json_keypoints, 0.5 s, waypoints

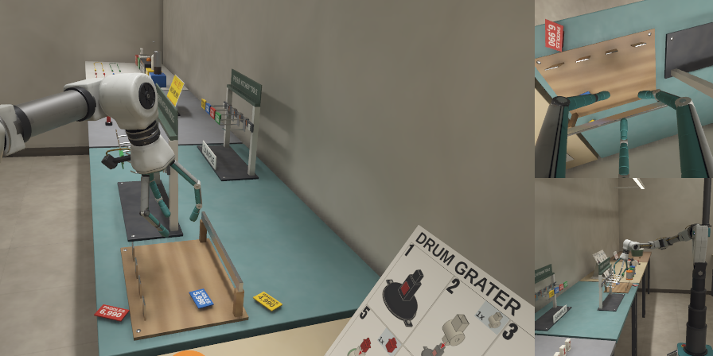R 686 -201 139, 30 12 -95, 64 71 29, 62, tips 0 -37 200, 32 19 199, -32 19 200. Base. Camera 528 -1051 589, 37 86 -37, 93 -36 9
{"arm": {"points": [649.7, -214.8, 252.2, 659.8, -229.8, 126.7, 712.5, -172.1, 150.7], "thumb": [0.0, -37.1, 199.7], "index": [32.4, 18.8, 199.5], "middle": [-32.3, 18.8, 199.5]}, "base": [0.0, 0.0, 0.000]}

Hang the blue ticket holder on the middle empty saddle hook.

{"arm": {"points": [711.8, -298.9, 198.4, 667.4, -292.7, 79.8, 747.7, -276.4, 78.9], "thumb": [0.0, -36.7, 199.5], "index": [31.8, 18.0, 199.9], "middle": [-31.8, 18.0, 200.0]}, "base": [0.2, -0.2, 0.000]}
